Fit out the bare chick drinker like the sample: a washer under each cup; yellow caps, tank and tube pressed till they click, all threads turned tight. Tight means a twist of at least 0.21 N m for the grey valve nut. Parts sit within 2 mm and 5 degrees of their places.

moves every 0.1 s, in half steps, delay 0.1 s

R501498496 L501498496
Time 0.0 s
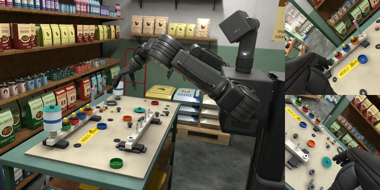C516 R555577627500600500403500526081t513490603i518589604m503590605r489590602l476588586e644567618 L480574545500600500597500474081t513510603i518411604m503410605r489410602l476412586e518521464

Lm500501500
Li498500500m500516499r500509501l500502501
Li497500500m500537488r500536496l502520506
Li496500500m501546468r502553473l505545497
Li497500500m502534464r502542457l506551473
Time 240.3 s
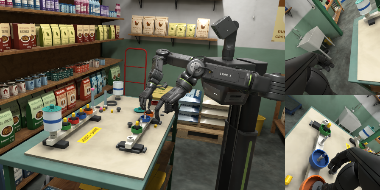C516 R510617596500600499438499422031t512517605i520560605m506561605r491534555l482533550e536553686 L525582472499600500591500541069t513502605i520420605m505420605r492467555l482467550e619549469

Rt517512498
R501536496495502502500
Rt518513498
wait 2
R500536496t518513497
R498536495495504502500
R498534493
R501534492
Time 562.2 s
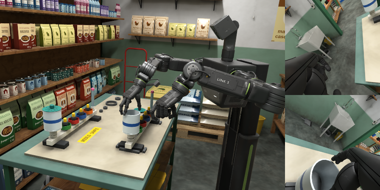C516 R489593520500600501424500435081t512490603i520587605m505589606r492534550l482534545e529550609 L520582462500600501592499540028t513489590i513432592m505463562r491466555l482467550e614555458

R508446568498492499500
R510472602500490500500r500500502l500500502
R513504627500490500500r500500502
R513524638500490500500l500500501
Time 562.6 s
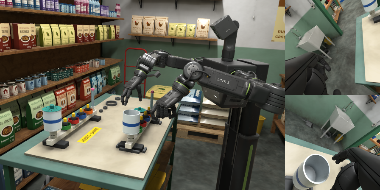C516 R490587533499600500428500431081t512490603i520589604m505589606r492534554l482533549e525548624 L520582462500600501592499540028t513489590i513432592m505463562r491466555l482467550e614555458

R514538641501490498500r500500501l500500501
R515544639501490498500r500500501e498524639
R513546638501488498500e508524634
R513548638501488498500l501500501e518524631
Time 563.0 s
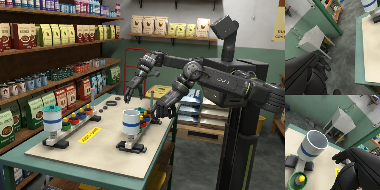C516 R492593555499600499432499427081t512490603i520589604m505589606r492534555l482533549e523551647 L520582462500600501592499540028t513489590i513432592m505463562r491466555l482467550e614555458

R514548641501488498500
R514546641501490498500
R515546639501490498500
R515546639503490499500
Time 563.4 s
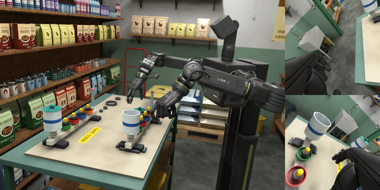C516 R494600577500600499436499423081t512490603i520589604m505589606r492534555l482533550e529556668 L520582462500600501592499540028t513489590i513432592m505463562r491466555l482467550e614555458

R513546638503490499500
R513548638501488498500
R513548638501488498500e576518602
R513546638500488500500e582512594
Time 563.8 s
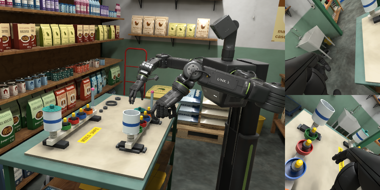C516 R496608599500600500441500419081t512490603i520589604m505589606r492534555l482533550e540560686 L520582462500600501592499540028t513489590i513432592m505463562r491466555l482467550e614555458

R514544636500490500500
R514544636500490500500
R514544636501490498500
R512544635501490498500
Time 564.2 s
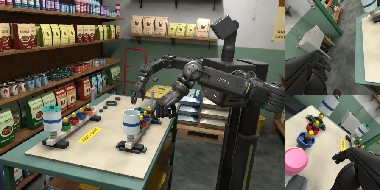C516 R498615620500600499446499416081t512490603i520589604m505589606r492534555l482533550e554562700 L520582462500600501592499540028t513489590i513432592m505463562r491466555l482467550e614555458

R512544635502490501500
R513544634502490501500
R513542627502490501500
R512538618500490500500
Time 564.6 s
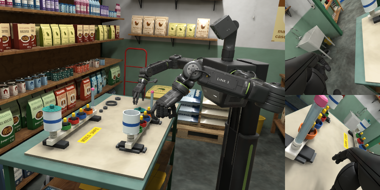C516 R500622642500600499451500413081t512490603i520589604m505589606r492534555l482533550e567563707 L520582462500600501592499540028t513489590i513432592m505463562r491466555l482467550e614555458

R509532600500492500500
R506524578500494500500
R505514547
hold
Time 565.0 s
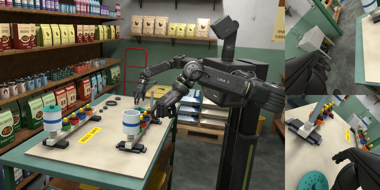C516 R501627656500600499454499411081t512490603i520589604m505589606r492534555l482533550e573563710 L520582462500600501592499540028t513489590i513432592m505463562r491466555l482467550e614555458

hold
hold
R502498501
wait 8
R502518501502500501500t500505502i500496501m500499500
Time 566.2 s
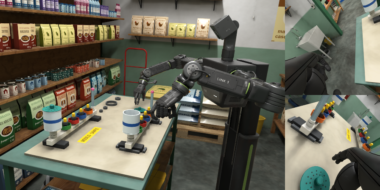C516 R501627657500600499454500411081t512490603i520589604m505589606r492534555l482533550e574563710 L520582462500600501592499540028t513489590i513432592m505463562r491466555l482467550e614555458

R502538501t500513502i500490501m500493500
R502554501t500516501i500486501m500489500
R502556501i500488500m500489500
R504546501t500509500i500489500m500489500
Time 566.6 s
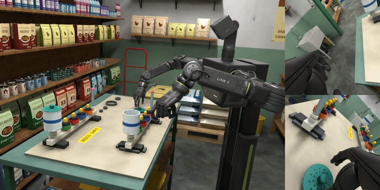C516 R501634657500600500454500411059t512505605i520575606m505579606r492534555l482533550e572564709 L520582462500600501592499540028t513489590i513432592m505463562r491466555l482467550e614555458

R504532501t500506500i500490500m500488500
R502518501t500507500i500496500m500489500
Ri500496500m500495500
Rt500502500i500498500
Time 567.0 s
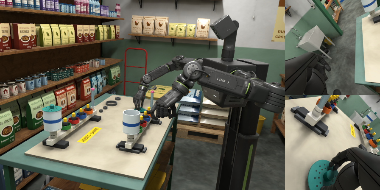C516 R501638657500600500454500411041t512513605i520566606m505566606r492534555l482533550e571565709 L520582462500600501592499540028t513489590i513432592m505463562r491466555l482467550e614555458

Rt501509499i500494499m500496499r500500499l500500499
Rt500501500i500498500m500498500r500499500l500499500
Ri500501500m500499500r500499500
Rr500500501
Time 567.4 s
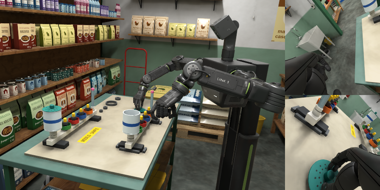C516 R501639657500600500454500411036t513515605i520564605m505564605r492533555l482532550e571565709 L520582462500600501592499540028t513489590i513432592m505463562r491466555l482467550e614555458

hold
R503498497l500501500
hold
hold
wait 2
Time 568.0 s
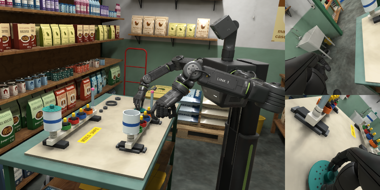C516 R501638656500600500454500411038t512514605i520565605m505564605r492534556l482533550e571565709 L520582462500600501592499540028t513489590i513432592m505463562r491466555l482467550e614555458

Rt500505500i500495500m500495500r500500499
hold
Rt500505500i500495500m500495500
Rt500505500i500495500m500495500
R502500501500502500500t500505500i500495500m500495500
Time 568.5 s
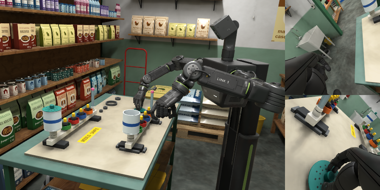C516 R501638656500600500454500411025t513520605i520558605m505558605r492534555l482533550e571565709 L520582462500600501592499540028t513489590i513432592m505463562r491466555l482467550e614555458

Rt500505500i500495500m500495500
Rt500505500i500495500m500495500
R502498501500502500500t500505500i500495500m500495500
Rt500501500i500495500m500499500
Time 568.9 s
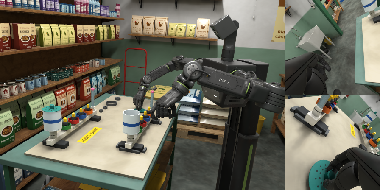C516 R501639657500600500453500412015t513525605i520552606m505553606r492534555l482533550e571565709 L520582462500600501592499540028t513489590i513432592m505463562r491466555l482467550e614555458

Rt500503499i500499499m500498499
R503494499t500508498i500497499m500496498l500500499
R503486499t501514496i499496498m500494497r500500498l500500498
R503474499t501512497l501500498
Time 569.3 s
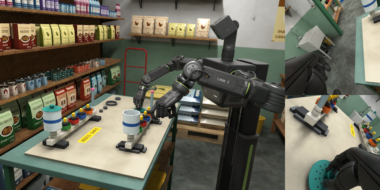C516 R501638656500600500453500412013t513526605i520551605m505552605r492534555l482533549e571565709 L520582462500600501592499540028t513489590i513432592m505463562r491466555l482467550e614555458

R501464496r500500497l501500498
R499450480t501510497i499495499m500495498l501500498
R498442456r500500498l500500498
R496438421
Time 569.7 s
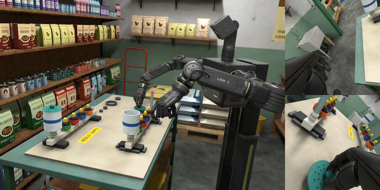C516 R501631654500600500453500412013t513526605i520552606m506552605r492534552l483533547e572564709 L520582462500600501592499540028t513489590i513432592m505463562r491466555l482467550e614555458

R492440392i499494498r500500498l500500498e450496481
R491442372e436494471
R490442365500498500500r500500498l500501498
R491442362
